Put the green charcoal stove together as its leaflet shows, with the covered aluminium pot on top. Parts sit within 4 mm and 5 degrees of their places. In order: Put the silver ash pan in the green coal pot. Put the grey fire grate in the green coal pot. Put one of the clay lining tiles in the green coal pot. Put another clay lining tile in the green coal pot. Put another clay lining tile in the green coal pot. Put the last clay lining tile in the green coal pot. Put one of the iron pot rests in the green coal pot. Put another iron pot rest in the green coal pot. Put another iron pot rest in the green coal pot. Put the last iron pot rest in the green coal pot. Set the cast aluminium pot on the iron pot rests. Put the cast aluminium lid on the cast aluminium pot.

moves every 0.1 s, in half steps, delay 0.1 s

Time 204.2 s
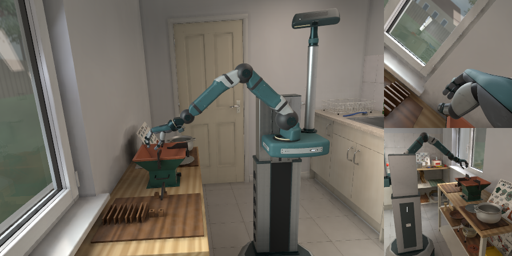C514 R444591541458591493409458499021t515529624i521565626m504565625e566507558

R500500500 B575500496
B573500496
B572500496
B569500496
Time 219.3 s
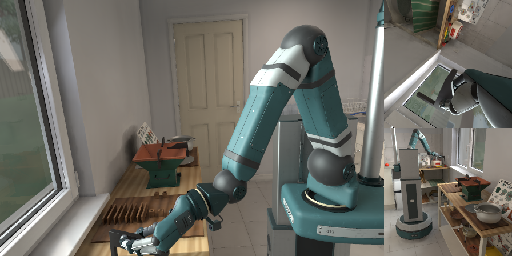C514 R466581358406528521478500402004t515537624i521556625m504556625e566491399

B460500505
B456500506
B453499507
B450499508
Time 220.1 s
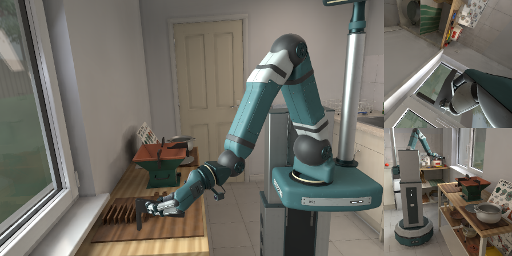C514 R472581389406528518481500402004t515537624i521556625m504556625e571491432

B436499510
B434499508
Rt502529487i498477489 B432500508
B430499509
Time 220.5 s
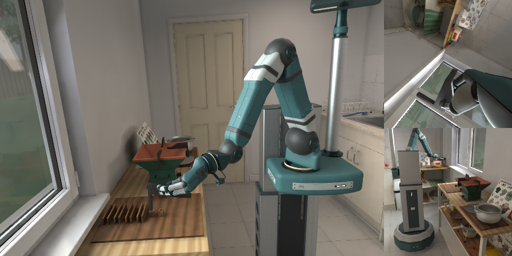C514 R476581412405528515484500401004t515537624i521556625m504556625e574491458

B428499511
B427499510
B425499509
B423499510
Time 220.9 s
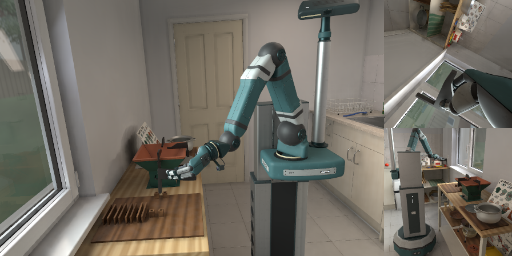C514 R480581442405528512487500401004t515537624i522555625m504556625e577491494

B423499510
B421499510
B421499511
B421499511
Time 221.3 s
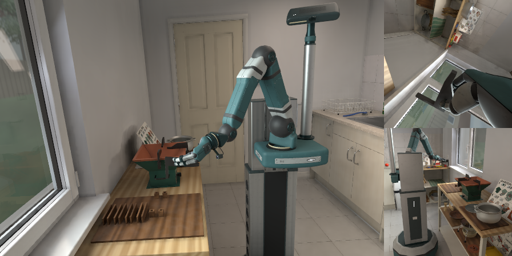C514 R483581470405528509490500400004t515537624i522555625m504556625e578491526

B420499511
B420499511
B420499510
B421499510
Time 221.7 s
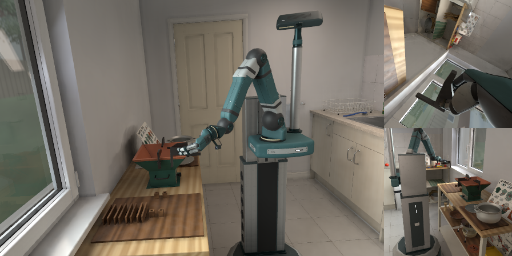C514 R485581496404528506493499400004t515537624i522555625m504556625e578491550

B421499511
B422499511
Rt504530486 B421499510
B423500510
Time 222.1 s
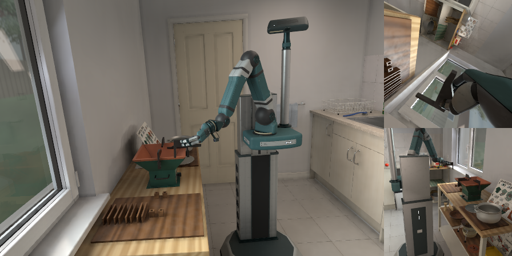C514 R486581525404528503497500400004t515537624i522555625m504556625e578491583

B425500510
B427499511
B428499512
B429499510
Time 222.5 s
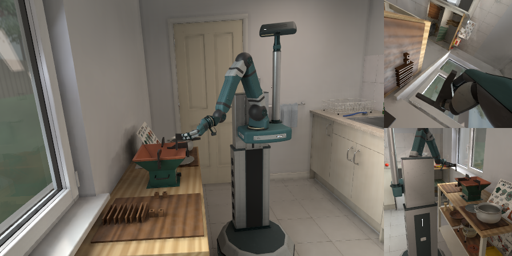C514 R487581553404528500500500400004t515537624i522555625m504556625e576491613

B431500509
B434500509
B436500509
B438499510
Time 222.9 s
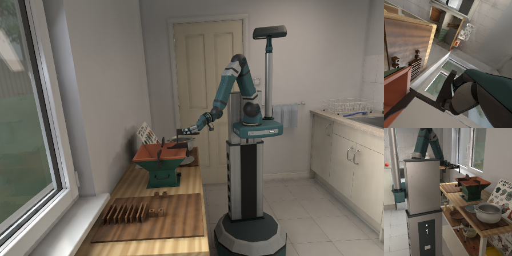C514 R486581579404528498502499400004t515537624i522555625m504556625e574491642

B440499509
B444500507
B447500506
B450500508
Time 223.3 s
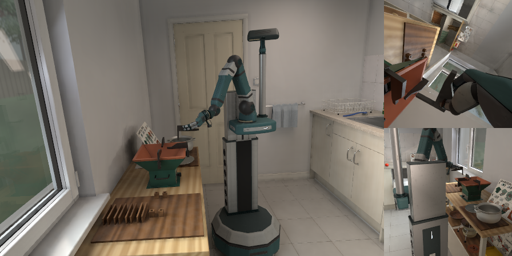C514 R485581604404528495505499400004t515537624i522555625m504556625e571491671

B452500508
B456500506
B459500506
B463500506
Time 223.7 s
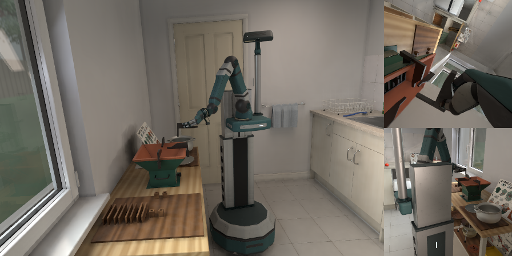C514 R484581619404528494507499400004t515537624i522555625m504556625e569491685

B466500506
B470500505
B473500504
B477500503
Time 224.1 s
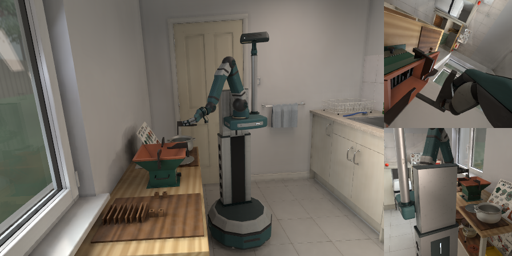C514 R483581632404528492508499400004t515537624i522555625m504556625e567491699

B481500503
B485500503
B489500502
Rt505530486 B493500501
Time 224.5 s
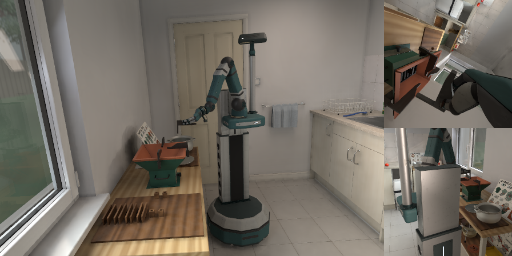C514 R483581639404528491509499400004t515537624i522555625m504556625e566491707

hold
B499500497
B500500490
B500500479
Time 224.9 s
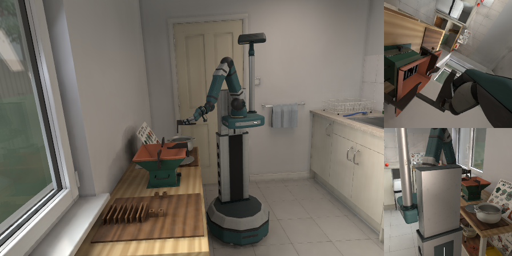C514 R482581641404528491509500400004t515537624i522555625m504556625e566491709

R499498503 B500500469
R499500503500500500500 B500500460
B500500452
B499500445
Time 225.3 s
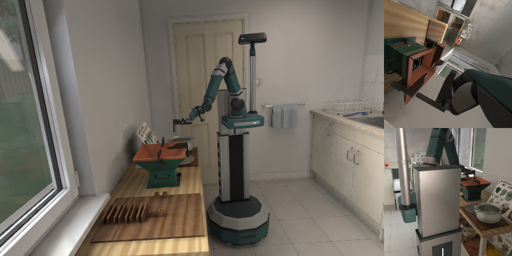C514 R474581650404528499501500400004t515537624i522555625m504556625e563491711

R500498500 B499500437
B499500431
R498498501 B500500425
B500500421
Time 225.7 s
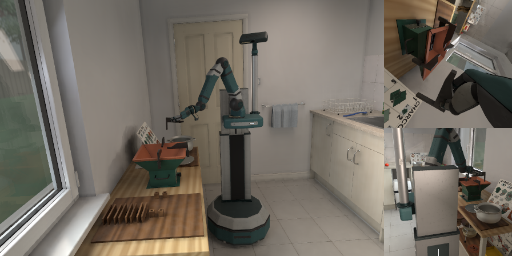C514 R459581671405528516483500401004t515537624i522555625m504556625e557491716

B499500418
R501498502500500500500 B499500416
B499500414
B499500414
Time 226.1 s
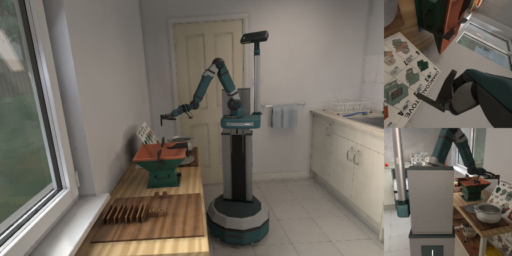C514 R445581703412528538460500408004t515537624i522555625m504556625e551491724

B499500415
B500500417
Ri497477488 B500500421
B499500425
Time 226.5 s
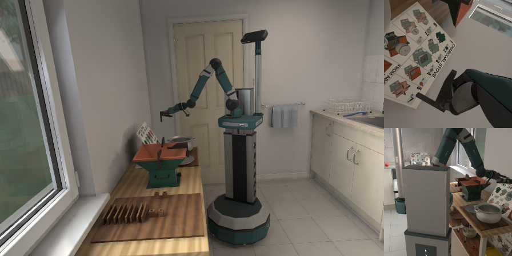C514 R439581739424528558439500421004t515537624i522555625m504556625e547491733

B499500431
B499500437
B500500443
R501500497 B500500451
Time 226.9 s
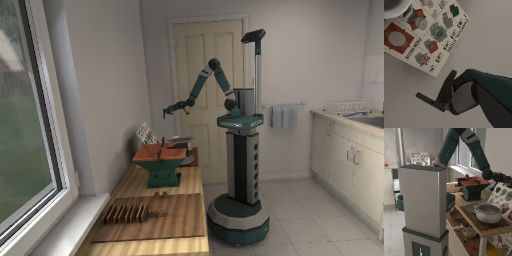C514 R441581770437528572424500435004t515537624i522555625m504556625e545491742

B500500460
B499500469
B499500478
R499498498 B500500487
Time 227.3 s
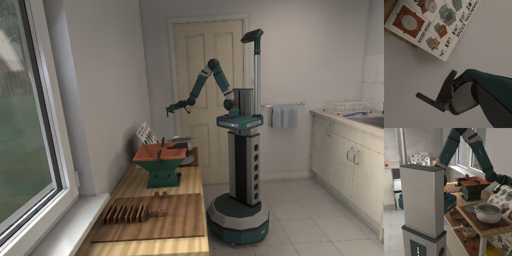C514 R445582787446528580417500444004t515537624i522555625m504556625e545491747

hold
hold
R502498499
hold
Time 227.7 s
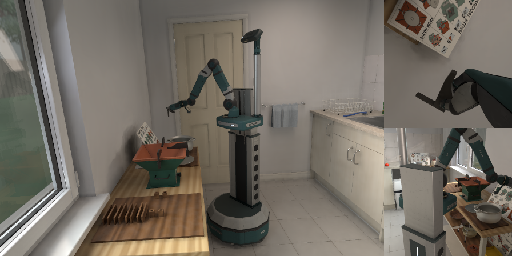C514 R445581790448528581416500446004t515537624i522555625m504556625e545491748

hold
hold
R494498477498496501500
R486498451496490500500
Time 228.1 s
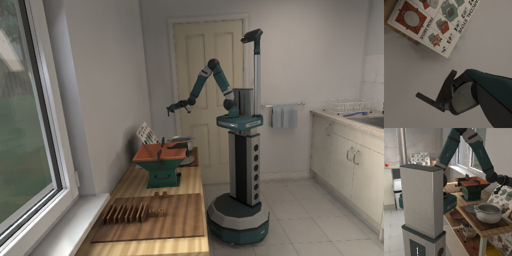C514 R445581788447529580416499445004t515537624i522555625m504556625e545491747

R478498420492484502500
R472498396490480502500
R468496383489478501500
R465496377489476501500
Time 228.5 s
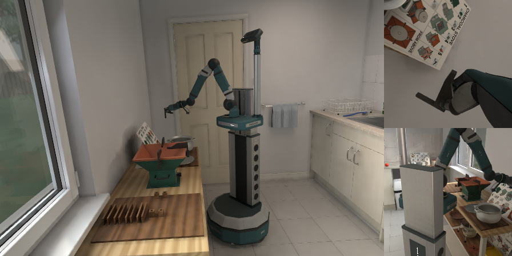C514 R439581769437533571424495435004t515537624i522555625m504556625e545490743

R466496375487476501500
R465498373487476500500
R465498373488476499500
R467498372488478499500
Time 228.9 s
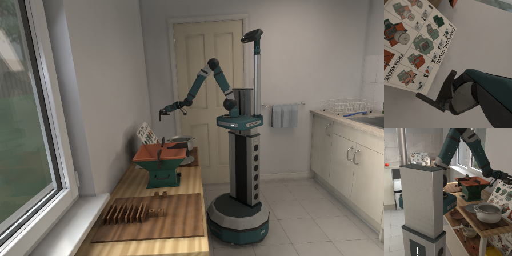C514 R433581747428538559434490426004t515537624i522555625m504556625e543491739

R469498371488478499500
R471496370490478498500
R471498370490478498500
R471498370490480498500
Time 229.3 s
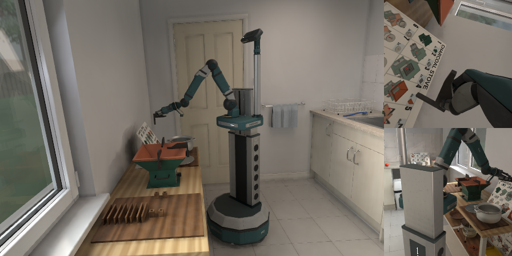C514 R426581718420543542447484417004t515537624i522555625m504556625e539493731

R473498369489480496500
R475498369489480496500
R479498369492482497500
R479500369492482497500
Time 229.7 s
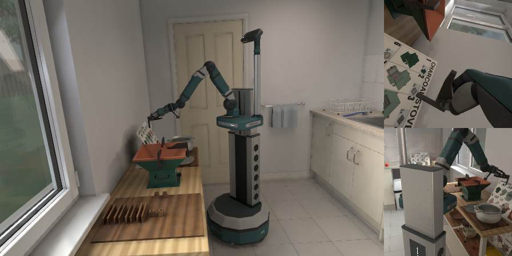C514 R420582695417547530457481412004t515537624i522555625m504556625e535496726

R481500368491482495500
R483502369491484495500
R485502368492484497500
R487504367492484497500
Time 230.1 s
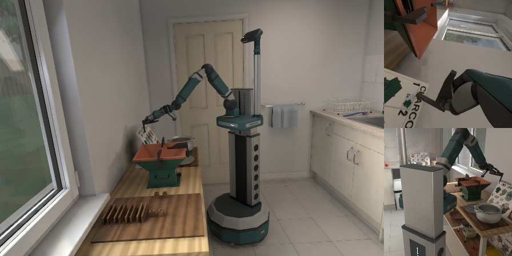C514 R416582669416551518467477409004t515537624i522555625m504556625e530500717

R489504366494484496500t506530486i497476488
R492506367494484496500
R492506369494486496500
R492506369494486496500
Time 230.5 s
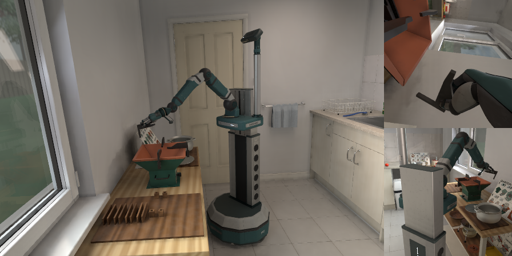C514 R413584642416555507476474407004t516536624i522555625m504556625e524508707

R492504369494488496500
R494506373494488496500
R495510390494490496500
R497516413495492498500
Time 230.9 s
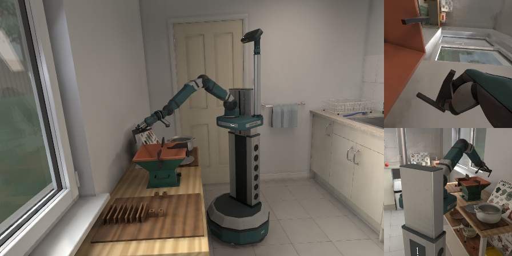C514 R412586616418557497483471406004t516536624i521555625m504556625e520520696

R498526448
R502534479
R502524495
hold
